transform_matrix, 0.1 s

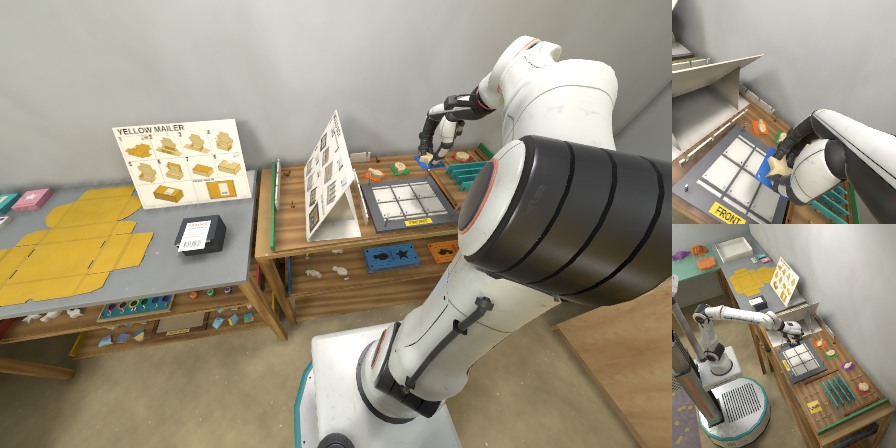R 565 -242 262, -1 1 -100, 100 4 -1, 22, tips 20 44 176, 34 84 178, 9 90 177, -14 61 80, -31 59 73. Base. Camera 17 143 652, 64 -10 -77, -16 -99 0
matrix: -0.040 0.999 -0.009 0.565 0.999 0.040 0.008 -0.242 0.009 -0.008 -1.000 0.262; gripper: 0.022; thumb: 0.020 0.044 0.176; index: 0.034 0.084 0.178; middle: 0.009 0.090 0.177; ring: -0.014 0.061 0.080; little: -0.031 0.059 0.073
base: 0.000 0.000 0.000

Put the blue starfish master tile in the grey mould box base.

matrix: -0.025 1.000 -0.010 0.564 1.000 0.025 0.000 -0.240 0.000 -0.010 -1.000 0.218; gripper: 0.007; thumb: 0.023 0.061 0.171; index: 0.032 0.074 0.175; middle: 0.009 0.084 0.175; ring: -0.015 0.061 0.079
